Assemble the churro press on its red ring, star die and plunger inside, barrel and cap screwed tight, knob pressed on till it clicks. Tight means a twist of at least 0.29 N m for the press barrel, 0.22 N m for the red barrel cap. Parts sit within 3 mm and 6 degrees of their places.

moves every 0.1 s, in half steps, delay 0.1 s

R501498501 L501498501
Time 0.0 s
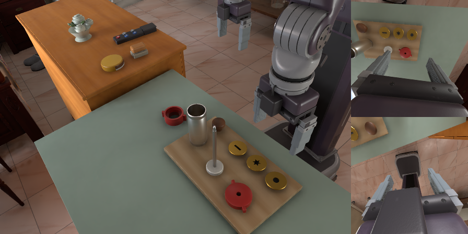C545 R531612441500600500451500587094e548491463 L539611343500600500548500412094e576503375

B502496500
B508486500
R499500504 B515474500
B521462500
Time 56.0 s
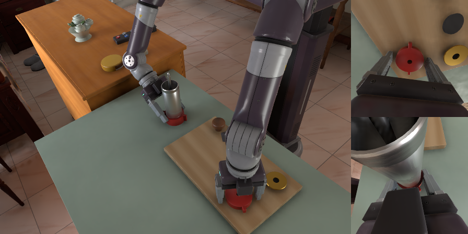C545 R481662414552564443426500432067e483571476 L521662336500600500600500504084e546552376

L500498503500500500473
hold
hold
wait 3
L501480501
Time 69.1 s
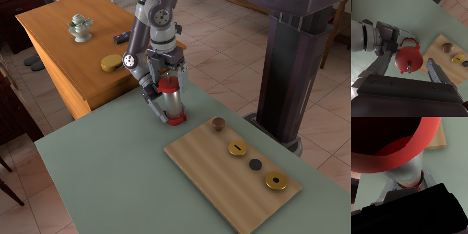C545 R481662414552564443426500432067e483571476 L481630416500600500583500445091e520515426

hold
hold
L503500500500514500500
L503500500500556500493
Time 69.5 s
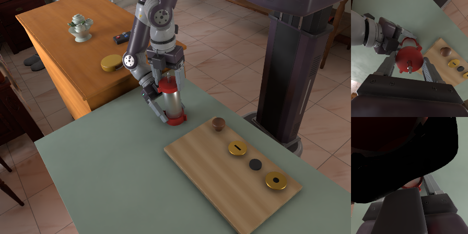C545 R481662414552564443426500432067e483571476 L481629416500600500587500450067e520515426

L501500501500594500504
L501500501500610500500
L501500501500612500500
L503500503500614500500
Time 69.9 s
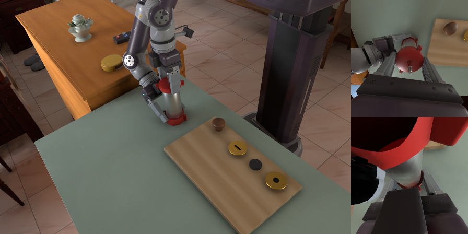C545 R481662414552564443426500432067e483571476 L481630416500600500538500407067e520516426

L503500503500614500500
L501500501500614500500
L503500500500612500500
L504500501500612500500
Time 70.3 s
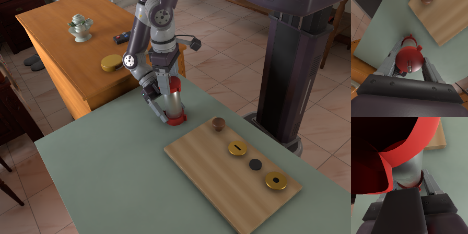C545 R481662414552564443426500432067e483571476 L481630416500600500457500410067e520515426

L503500503500614500500
L501500501500614497500
L501500501500612497500
L504500501499612499500
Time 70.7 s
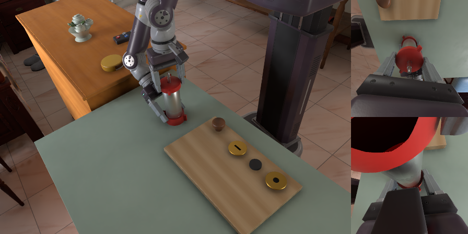C545 R481662414552564443426500432067e483571476 L480630416500600500404500471067e520516426

L504500501500614500500
L504500501499614499500
L503500500499614499500
L504500501499614499500
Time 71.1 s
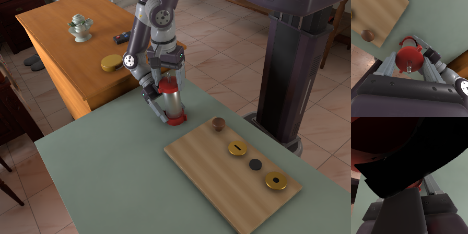C545 R481662414552564443426500432067e483571476 L481630416499600500414499551067e520516426

L504500501499598499500
L504500501499558499500
hold
hold
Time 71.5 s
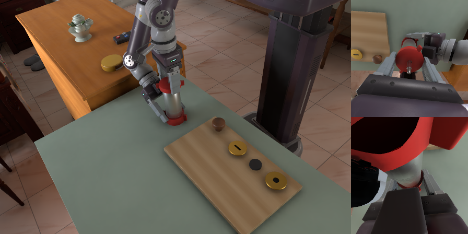C545 R481662414552564443426500432067e483571476 L481630416499600500455499589067e520516426

L503500500499500499527
hold
hold
hold
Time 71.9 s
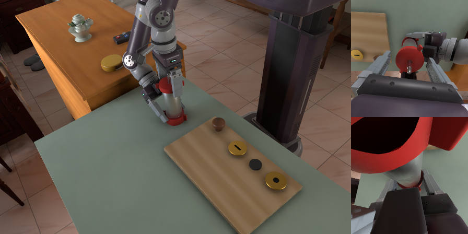C545 R481662414552564443426500432067e483571476 L481630416500600500455500589094e520516426

L501498501500498500500
L501498501500466500500
L501498501500418500500
L501498501500390500500
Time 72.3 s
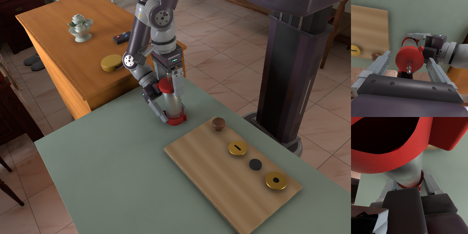C545 R481662414552564443426500432067e483571476 L481630416500600500440500580094e520516426

L503498500500382500500
L503498500500382500500
L501498501500382500500
L501498501500382500500
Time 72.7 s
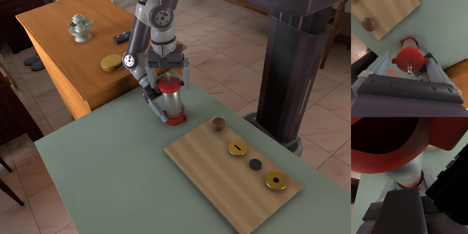C545 R481662414552564443426500432067e483571476 L481630416500600500400500508094e520516426

L501498501500382500500
L501498501500382500500
L501498501500382500500
L501498501500382500500
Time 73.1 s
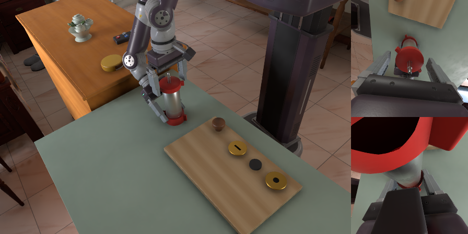C545 R481662414552564443426500432067e483571476 L481630416500600500430500429094e520516426

L503498500500382500500
L503498500500384500500
L503498503500384500500
L503498503500382500500
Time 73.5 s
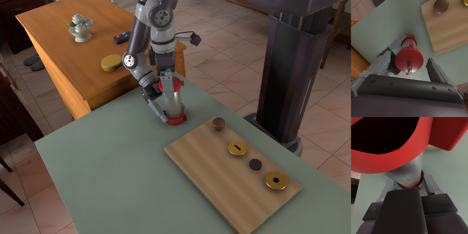C545 R481662414552564443426500432067e483571476 L481630416500600500508500400094e520516426

L501498501501382501500
L501498501501382501500
L501498501500382500500
L501498501500382500500
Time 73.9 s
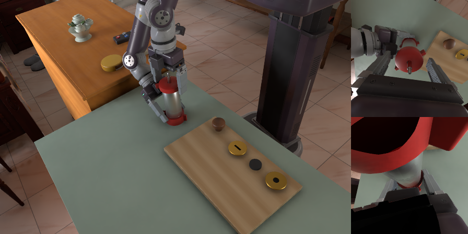C545 R481662414552564443426500432067e483571476 L481630416500600500581500441094e520516426

L501498501500382500500
L503498500500382500500
L503500500500382500500
L501500501500382500500
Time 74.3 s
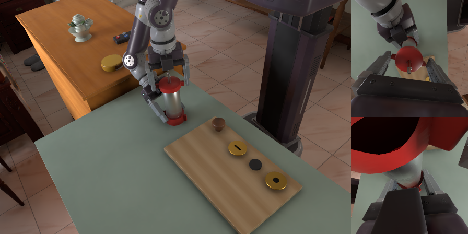C545 R481662414552564443426500432067e483571476 L481630416501600500597499524094e520516426

L501498501499384501500
L501498501499404501500
L501498501500430500500
L501498501500462500500
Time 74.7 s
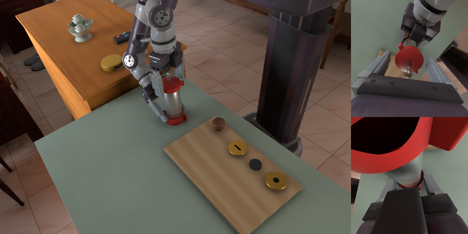C545 R481662414552564443426500432067e483571476 L481630416500600500554500584094e520516426

L501498501500486500500
hold
hold
L501498501499500501469
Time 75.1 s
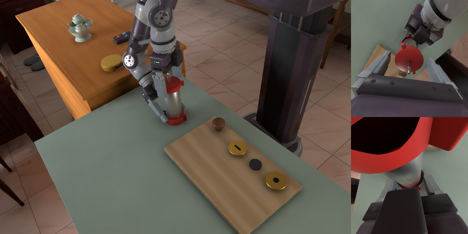C545 R481662414552564443426500432067e483571476 L481630416501600500544500590094e520516426

hold
hold
L503498500500500500493
L503498500500516500500
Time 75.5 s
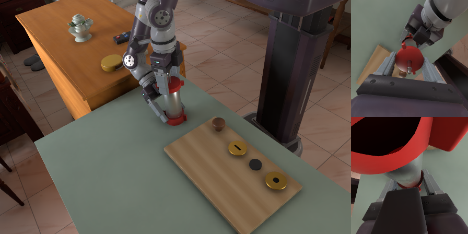C545 R481662414552564443426500432067e483571476 L481630416500600500544500590067e520516426

L503498500500560500500
L501498501500600500504
L501498501500618500500
L501498501500622500500
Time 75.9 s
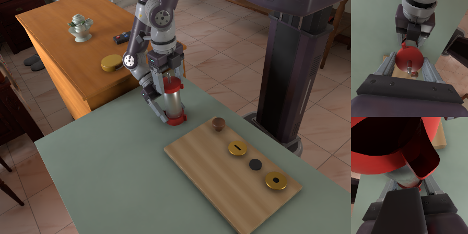C545 R481662414552564443426500432067e483571476 L481630416500600500582500558067e520516426

L504498501500622500500
L504498501499622499500
L504498501499622499500
L501498501500622497500
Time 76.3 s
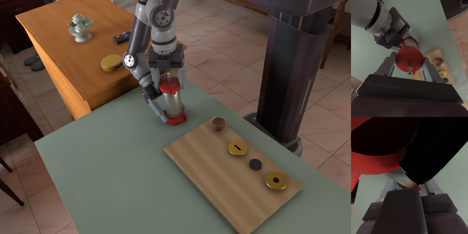C545 R481662414552564443426499432067e483571476 L481630416499600500596501472067e520516426

L503498500500622497500
L504498501499622499500
L504498501499622499500
L504498501499622499500
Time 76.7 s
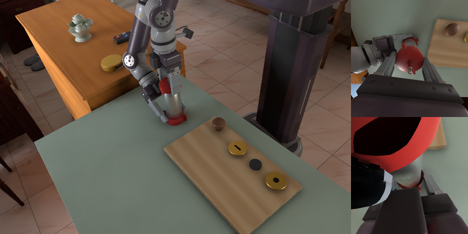C545 R481662414552564443427500432067e483571476 L481630416499600500539501408067e520516426

L503498500499622499500
L503498500499622499500
L503498500499622499500
L504498501497622500500
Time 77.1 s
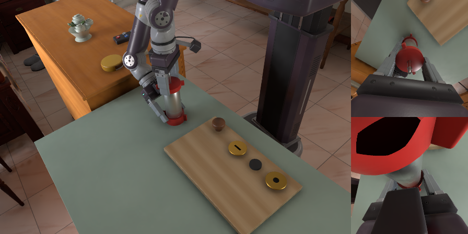C545 R481662414552564444426500432067e483571476 L481630416500600501452501412067e520516426

L504498501499622501500
L503498500500622500500
L503498500499622499500
L503500500499622499500
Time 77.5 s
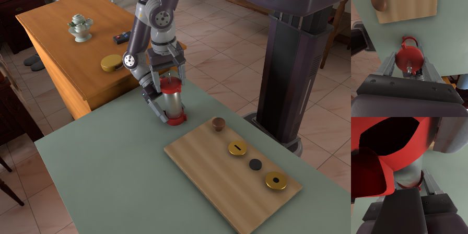C545 R481662414552564444426500432067e483571476 L481630416500600501402500482067e520516426

L503498500500622500500
L503498500500622500500
L503498500500622500500
L501498501500608500500
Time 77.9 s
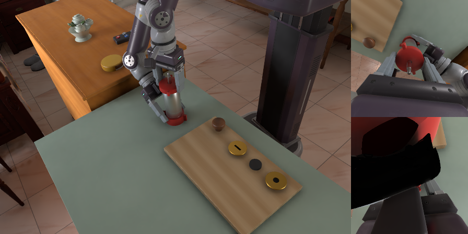C545 R481662414552564444426500432067e483571476 L481631416500600500424500565067e520517426

L501498501500564500500
hold
hold
L503498500500500500527
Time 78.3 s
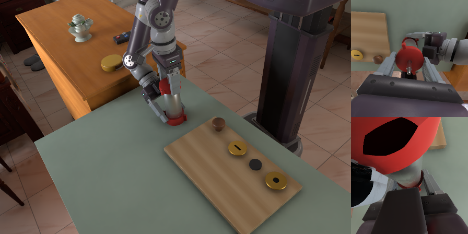C545 R481662414552564443426500432067e483571476 L481631416500600500455500589067e520517426

hold
hold
hold
L501498501500498500500
L501498501500466500500
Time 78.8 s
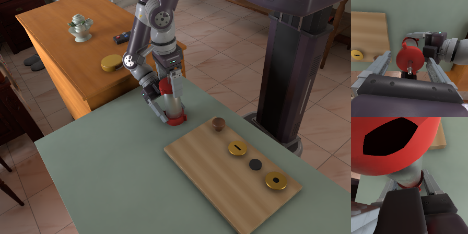C545 R481662414552564443426500432067e483571476 L481631416500600500455500589094e520517426

L501498501500420500500
L501498501500390500500
L501498501500384500500
L501498501500384500500
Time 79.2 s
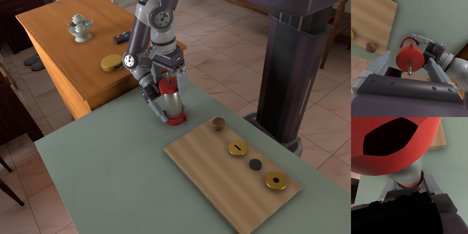C545 R481662414552564443426500432067e483571476 L481631416500600500419500558094e520517425

L501498501500382500500
L501498501500382500500
L501498501499382499500
L503498503499382499500
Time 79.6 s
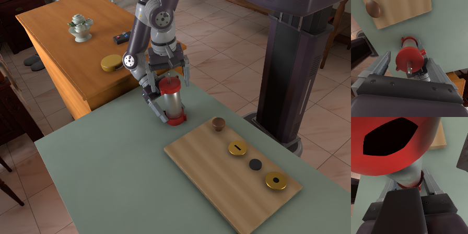C545 R481662414552564443426500432067e483571476 L481631416500600501403500476094e520516425

L503498503500382500500
L501498501500384500500
L500498500500384500500
L501498501500382500500
